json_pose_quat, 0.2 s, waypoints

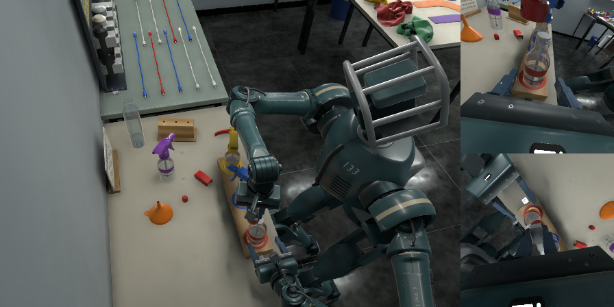R 391 70 220, 0 0 -100, 93 -36 0, 20. L 361 113 94, 0 -93 -37, -100 1 -1, 76. Base. Camera 626 510 1087, -20 -60 -78, -96 27 4
{"right": {"position": [0.391, 0.070, 0.220], "rotation": [0.001, 0.824, 0.566, 0.001], "gripper": 0.020}, "left": {"position": [0.361, 0.113, 0.094], "rotation": [0.395, 0.583, -0.590, 0.396], "gripper": 0.076}, "base": [0.000, 0.000, 0.000]}

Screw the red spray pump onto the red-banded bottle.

{"right": {"position": [0.391, 0.071, 0.221], "rotation": [0.001, 0.825, 0.565, 0.001], "gripper": 0.000}, "left": {"position": [0.360, 0.114, 0.094], "rotation": [0.392, 0.583, -0.592, 0.394]}}
